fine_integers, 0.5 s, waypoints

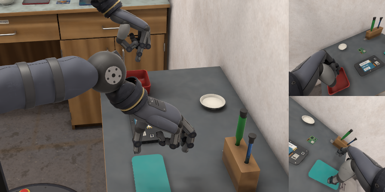R 500 -271 965, 0 0 -100, 98 19 0, 84, tips 15 -3 124, 24 97 126, 6 96 126, -10 40 66, -21 39 60. L 423 50 1002, 7 -33 -94, -98 -19 0, 0, tips 21 -44 80, 18 -48 125, 6 -43 74, -10 -40 67, -22 -39 60. Base. Camera 509 -868 1489, -6 83 -56, 100 7 -1
49993,-27128,96516,-19977,-24239,-9,8394,1484,-267,12442,2396,9651,12572,617,9601,12553,-957,3977,6580,-2091,3871,5989,42318,4957,100180,22333,-18418,3940,0,2091,-4432,8036,1763,-4786,12460,605,-4336,7432,-1008,-3985,6659,-2232,-3868,5993,0,0,0

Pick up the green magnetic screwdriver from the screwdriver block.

50919,-26297,99170,-19958,-24239,2,8411,1490,-274,12440,2390,9648,12574,662,9673,12583,-961,3984,6549,-2108,3915,5954,42324,4975,100164,22331,-18415,3936,0,2097,-4401,7983,1723,-4765,12435,602,-4318,7481,-1006,-3985,6650,-2205,-3891,6005,21,0,-3
